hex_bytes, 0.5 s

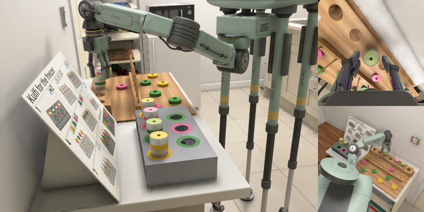R -252 310 1134, 0 100 0, -85 0 52, 60. Base. Camera 1296, -2 37 93, 100 4 0

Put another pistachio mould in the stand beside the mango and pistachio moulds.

8007F78E48008037E4AE1800800800
